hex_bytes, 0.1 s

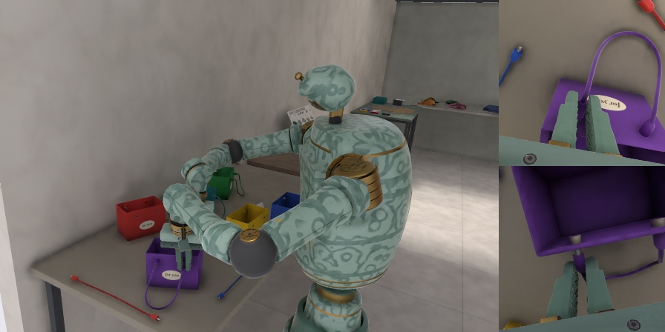R -137 590 1034, -1 99 -17, -100 0 2, 11. L -142 589 891, 1 99 14, -100 0 4, 11. Base. Camera 688, 2 31 95, 100 -6 0

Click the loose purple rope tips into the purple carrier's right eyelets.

82B80080280081C801FFF7DD8057FE7FC7E67E4FED800800800
